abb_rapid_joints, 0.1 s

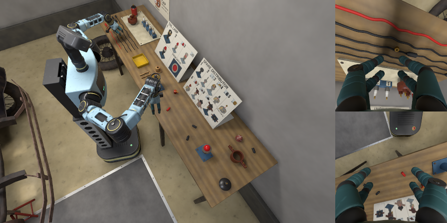R joints 125 53 -114 114 110 -86 -34, 423 -199 221, 0 0 -100, 0 100 0, 84, tips 19 -50 131, 19 50 131, -19 50 131, -19 -50 131. L joints 99 125 -105 85 88 -58 -93, 234 739 83, 34 23 -91, -58 81 -1, 30, tips 19 23 131, 19 -23 131, -19 -23 131, -19 23 131. Torso joints 727. Base. Camera 382 -799 1219, 10 48 -87, 98 -19 0
T_ROB_R: MoveAbsJ [124.8,52.6,-114.1,113.9,110.5,-86.1,-33.8], vmax, fine, tool0;
T_ROB_R: g_MoveTo 84.2;
T_ROB_R: Set_thumb [18.6,-50.2,131.0];
T_ROB_R: Set_index [18.6,50.2,131.2];
T_ROB_R: Set_middle [-18.6,50.2,131.2];
T_ROB_R: Set_ring [-18.6,-50.2,131.2];
T_ROB_L: MoveAbsJ [98.6,124.6,-104.6,85.2,87.9,-57.9,-93.4], vmax, fine, tool0;
T_ROB_L: g_MoveTo 30.3;
T_ROB_L: Set_thumb [18.8,23.5,131.2];
T_ROB_L: Set_index [18.6,-23.0,131.3];
T_ROB_L: Set_middle [-18.6,-22.8,130.7];
T_ROB_L: Set_ring [-18.6,23.0,131.1];
Set_torso [727.2];
Set_base [0.0,0.0,0.0];

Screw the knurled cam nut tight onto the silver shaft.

T_ROB_R: MoveAbsJ [124.8,52.7,-114.1,113.9,110.4,-86.1,-33.9], vmax, fine, tool0;
T_ROB_R: g_MoveTo 84.4;
T_ROB_R: Set_thumb [18.6,-50.3,130.6];
T_ROB_R: Set_index [18.6,50.5,131.0];
T_ROB_R: Set_middle [-18.6,50.5,131.0];
T_ROB_R: Set_ring [-18.6,-50.5,131.0];
T_ROB_L: MoveAbsJ [99.9,121.1,-109.2,78.6,88.4,-53.8,-93.7], vmax, fine, tool0;
T_ROB_L: Set_index [18.6,-23.7,131.3];
T_ROB_L: Set_middle [-18.6,-22.7,130.6];
T_ROB_L: Set_ring [-18.6,23.1,131.0];
